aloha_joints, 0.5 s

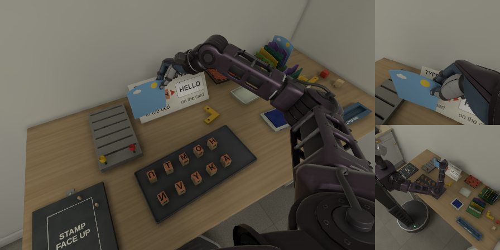R joints 60 48 -53 98 75 -54 43, 569 -110 178, -5 58 -81, 99 14 4, 0, tips 12 33 105, 20 44 106, 4 44 105, -8 35 47, -18 35 43. Torso joints 720. Base. Camera 121 -29 553, 57 -22 -79, -36 -93 0
[1.043, 0.846, -0.929, 1.706, 1.315, -0.939, 0.757, 0.00, 0.012, 0.033, 0.105, 0.020, 0.044, 0.106, 0.004, 0.044, 0.105, -0.008, 0.035, 0.047, -0.018, 0.035, 0.043, 0.720, 0.000, 0.000, 0.000]

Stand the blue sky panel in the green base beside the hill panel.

[1.042, 0.848, -0.927, 1.702, 1.323, -0.938, 0.749, 0.00, 0.013, 0.048, 0.099, 0.018, 0.036, 0.103, 0.004, 0.038, 0.102, -0.008, 0.035, 0.047, -0.018, 0.035, 0.042, 0.720, 0.002, -0.021, 0.000]
